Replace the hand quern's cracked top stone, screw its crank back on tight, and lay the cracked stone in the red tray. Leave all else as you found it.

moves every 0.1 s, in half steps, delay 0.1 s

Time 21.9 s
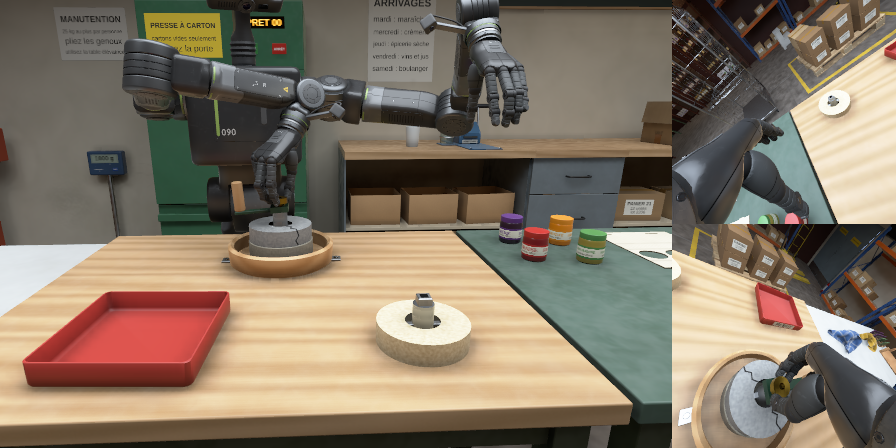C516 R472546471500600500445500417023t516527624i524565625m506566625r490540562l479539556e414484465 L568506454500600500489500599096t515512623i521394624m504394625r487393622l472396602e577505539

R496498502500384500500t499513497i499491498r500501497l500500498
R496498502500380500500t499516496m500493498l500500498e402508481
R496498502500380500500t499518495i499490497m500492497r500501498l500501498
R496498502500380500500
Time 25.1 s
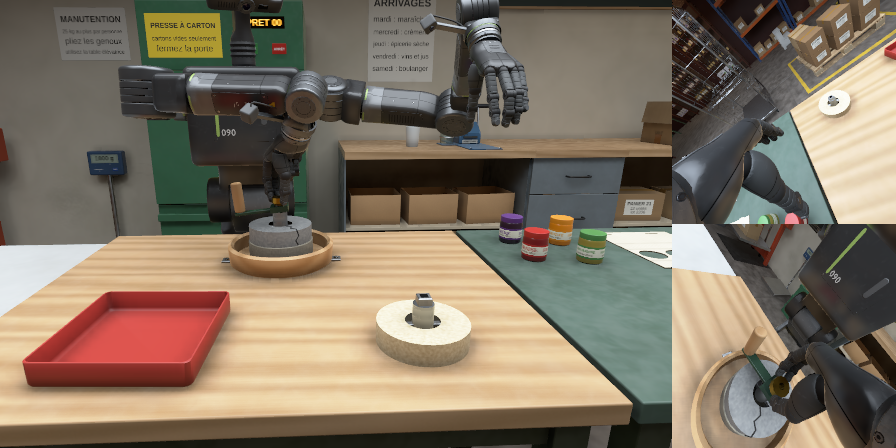C516 R472546471500600500449500586026t516525624i525566626m507568625r490543556l478541551e413495464 L568506454500600500489500599096t515512623i521394624m504394625r487393622l472396602e577505539

R497498501500618500500t500495500i499505500m500505500r500500501l500500501
R496498502500622500500t500494500i500508500m500506500r500498504l500499503e394498483
R498498503501620498500t499496500i500506500r500497505
R496496502501620498500r500499506l501498505e391478498
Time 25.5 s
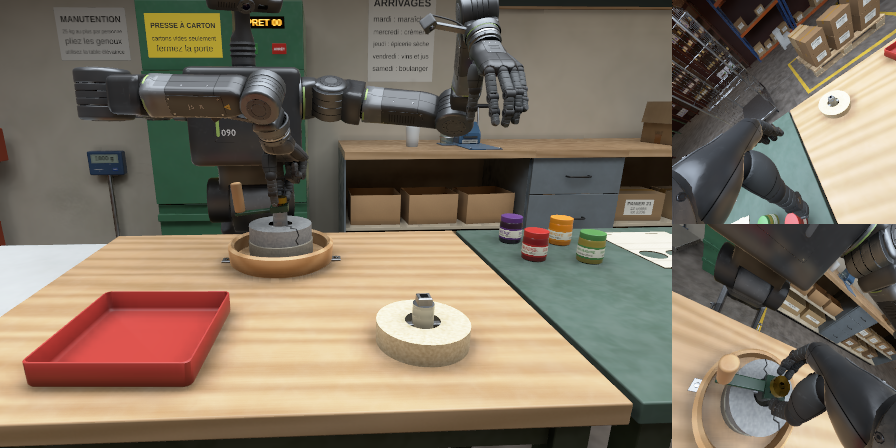C516 R472546471499600499533501594038t516520624i524573626m507573625r490541558l478541553e395495460 L568506454500600500489500599096t515512623i521394624m504394625r487393622l472396602e577505538

R496496502501618498500i500500499r500500503l500500504e403458506
R499496502501614498500r500500502l500500503e425426513
R499496502501598498500r500500502l500500502e457408517
R499498502499578497500
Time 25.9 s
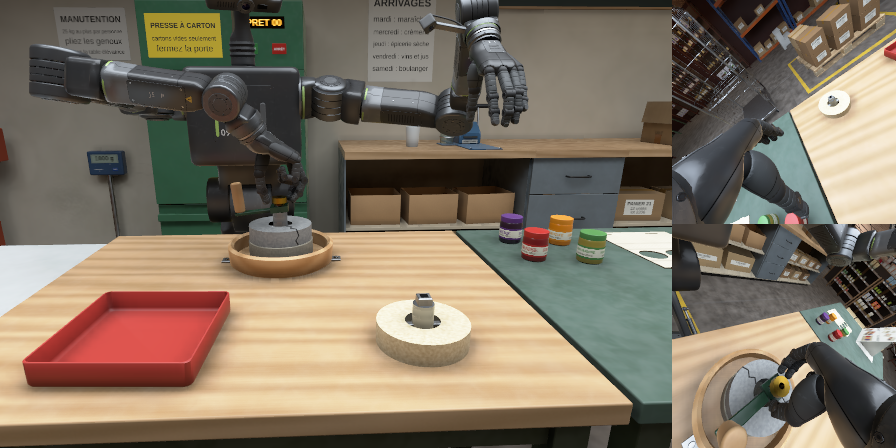C516 R472546471499600500590501543040t515519624i524574625m507574625r490540563l478540557e376487460 L568506454500600500489500599096t515512623i521394624m504394625r487393622l472396602e577505539

R499498502498568499500r500500502
R498498503500564500500r500500502l501500501
R496498502500562500500e527416528
R495498504501560498500e519460515
